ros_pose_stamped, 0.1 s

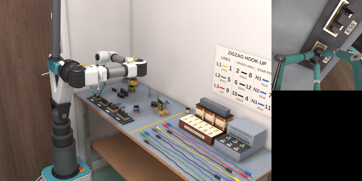R 336 128 839, -13 9 -99, -99 -5 13, 23, tips 0 -13 201, 17 11 199, -18 11 200. Base. Camera -622 -1761 1837, 51 75 -42, 82 -57 0
pose: {position: {x: 0.3364, y: 0.1278, z: 0.8390}, orientation: {x: 0.722, y: -0.687, z: -0.080, w: 0.014}}
gripper: {position: 0.0229}
thumb: {thumb_x: 0.0000, thumb_y: -0.0127, thumb_z: 0.2010}
index: {index_x: 0.0167, index_y: 0.0110, index_z: 0.1994}
middle: {middle_x: -0.0179, middle_y: 0.0107, middle_z: 0.2004}
base: {forward: 0.0000, left: 0.0000, turn_left: 0.000}

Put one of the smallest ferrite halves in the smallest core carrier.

pose: {position: {x: 0.3383, y: 0.1264, z: 0.8383}, orientation: {x: 0.722, y: -0.688, z: -0.078, w: 0.013}}
gripper: {position: 0.0082}
thumb: {thumb_x: 0.0000, thumb_y: -0.0046, thumb_z: 0.1983}
index: {index_x: 0.0150, index_y: 0.0052, index_z: 0.1982}
middle: {middle_x: -0.0176, middle_y: 0.0052, middle_z: 0.1997}
